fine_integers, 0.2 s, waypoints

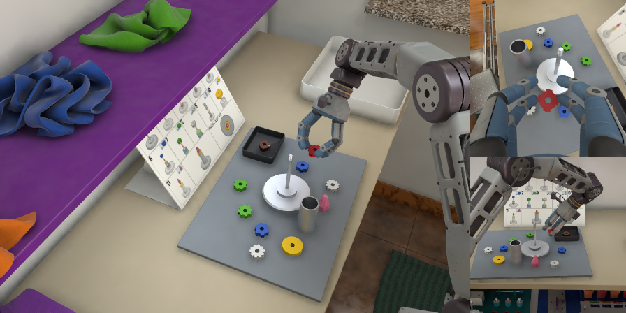R 635 -455 999, 28 54 -79, 88 -47 0, 28, tips 18 -22 146, 18 22 146, -18 25 147, -18 -25 147. Base. Camera 669 422 1821, 14 -69 -71, -98 -19 -1
63481,-45529,99948,-23119,-13873,-7823,2844,1832,-2248,14643,1842,2196,14627,-1842,2491,14724,-1842,-2506,14747,0,0,0

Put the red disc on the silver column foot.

65964,-42841,103259,-22157,-14934,-7544,2901,1833,-2292,14667,1842,2231,14636,-1842,1848,14581,-1842,-1864,14605,6,9,-1
